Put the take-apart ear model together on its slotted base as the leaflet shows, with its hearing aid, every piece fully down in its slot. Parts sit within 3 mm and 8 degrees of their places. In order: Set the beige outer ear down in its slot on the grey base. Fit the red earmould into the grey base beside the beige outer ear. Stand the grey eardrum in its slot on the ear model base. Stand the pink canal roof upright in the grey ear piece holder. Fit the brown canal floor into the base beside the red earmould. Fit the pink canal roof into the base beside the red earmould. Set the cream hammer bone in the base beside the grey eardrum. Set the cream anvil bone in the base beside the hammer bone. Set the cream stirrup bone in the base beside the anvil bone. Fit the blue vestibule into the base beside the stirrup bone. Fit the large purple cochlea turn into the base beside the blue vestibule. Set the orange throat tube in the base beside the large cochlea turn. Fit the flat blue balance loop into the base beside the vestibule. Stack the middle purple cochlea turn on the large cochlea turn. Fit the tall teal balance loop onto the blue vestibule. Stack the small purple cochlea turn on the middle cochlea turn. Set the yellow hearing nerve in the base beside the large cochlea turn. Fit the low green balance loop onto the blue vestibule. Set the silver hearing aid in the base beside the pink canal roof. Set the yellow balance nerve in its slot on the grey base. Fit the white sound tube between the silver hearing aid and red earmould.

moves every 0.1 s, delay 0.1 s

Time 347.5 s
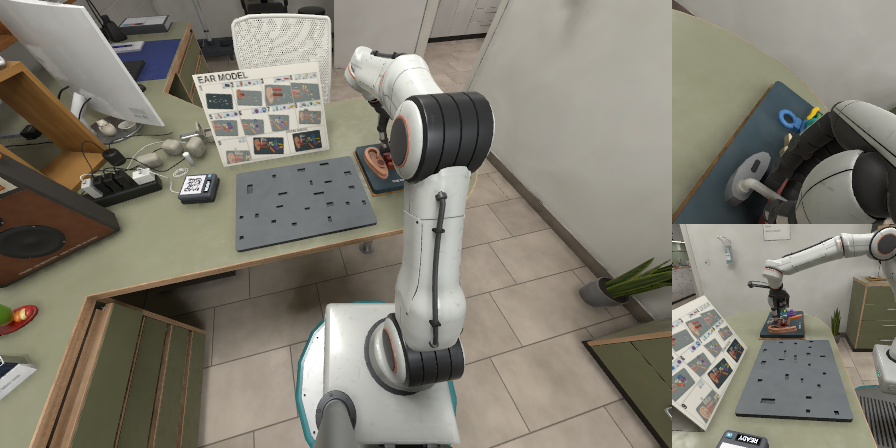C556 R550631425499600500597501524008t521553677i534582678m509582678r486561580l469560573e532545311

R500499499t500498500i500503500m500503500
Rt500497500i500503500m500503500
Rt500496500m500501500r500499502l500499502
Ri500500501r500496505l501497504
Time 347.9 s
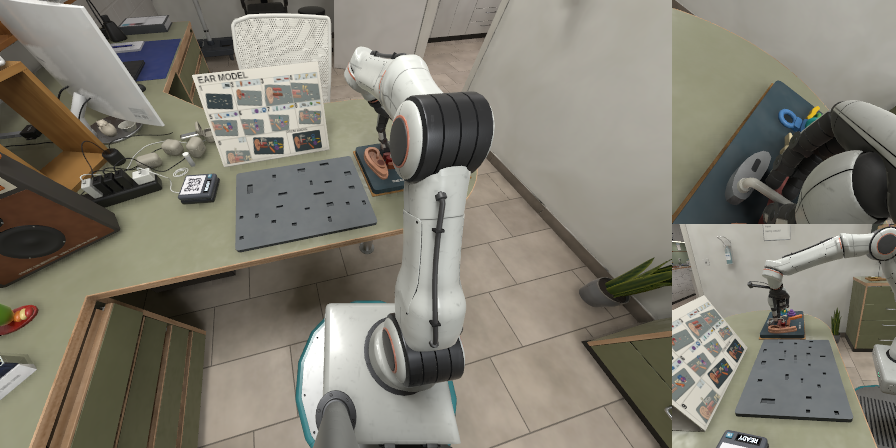C556 R550631425499600499597501524015t521549677i534585678m509585678r486560581l469559574e532545311

R501496498i500499500r500497509l501497508
R501491496i500499500r500500506l500499505
R501484493t501496499i500504499m500505500r500500504l500499503
R500476490t501490499i500511500m500511500r500500503l501500502
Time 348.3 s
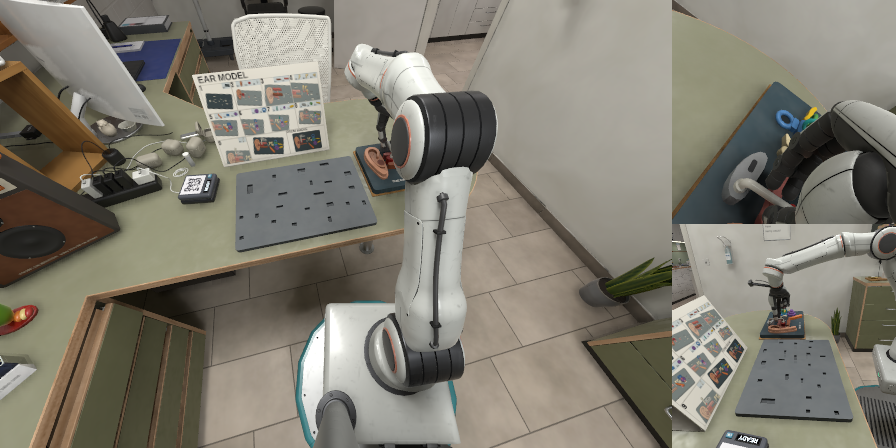C556 R550626423499600500597501524020t521546677i534587678m509587678r486558588l469556580e532544309

R500468486t500485500i500515500m500515500l501500502
R501463484t500483500i500517500m500517500r500500503l501500502
R501462483t500482500i500517500m500517500r500500503l500500502
R500462482t500482500i500518500m500517500l500500502
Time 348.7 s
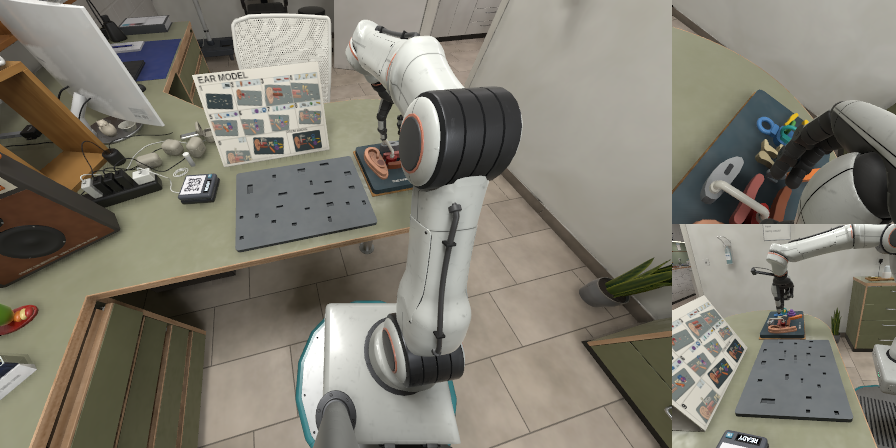C556 R550610416499600500597501524062t521525676i534608678m509609678r486558592l469556583e533539301

R500465483t500482500i500518500m500517500r500499502l500499502
R501469485t500482500i500517500m500517500
R501477488t500482500i500517500m500518500
R500487492t500482500i500517500m500518500l501500500
